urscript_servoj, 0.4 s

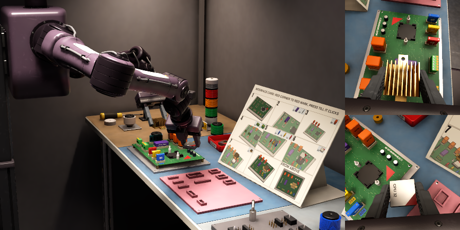R joints 62 75 -82 114 -37 -5 -107, 496 -217 101, 42 45 -79, 73 -68 0, 40. L joints 43 39 -49 100 -71 -7 -135, 472 28 109, 5 -64 -77, -100 -8 0, 50. Torso joints 805. Base. Camera -169 -1740 643, 35 90 -26, 93 -37 0
servoj([1.0801, 1.3158, -1.4393, 1.9914, -0.6451, -0.0848, -1.8758]) # right
rq_move(163) # right
servoj([0.7523, 0.6732, -0.8507, 1.7412, -1.2405, -0.1267, -2.3626]) # left
rq_move(140) # left
set_torso([0.805])
set_base([0.000, 0.000, 0.0000])

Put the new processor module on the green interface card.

servoj([1.1324, 1.1230, -1.4346, 1.8690, -0.8135, 0.1132, -2.1659]) # right
rq_move(198) # right
servoj([0.7517, 0.6742, -0.8502, 1.7420, -1.2399, -0.1261, -2.3630]) # left
rq_move(174) # left
set_base([0.000, 0.000, 0.0001])
